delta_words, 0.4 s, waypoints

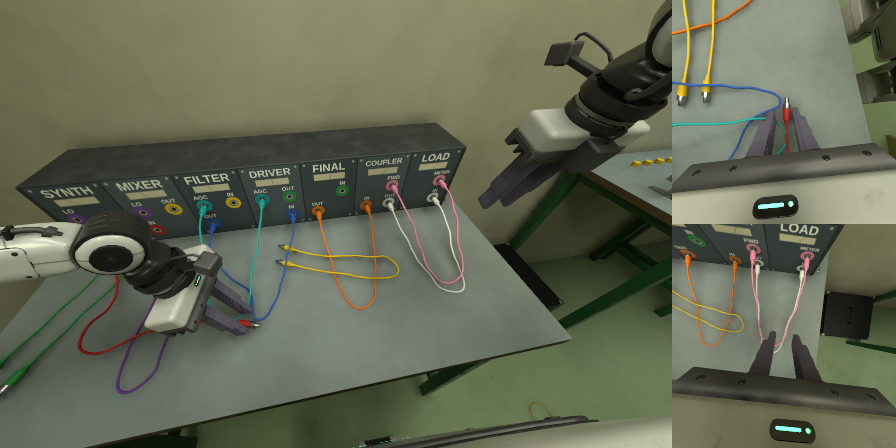R 293 256 320, -4 96 29, 99 0 14, 30. L -189 453 182, 29 96 3, 6 1 -100, 30. Base. Head -8 45. Camera 472, 0 71 71, 100 0 0

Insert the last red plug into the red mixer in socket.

R right 0 L down 2 near 1 tipaway 0 close 30 B500500500
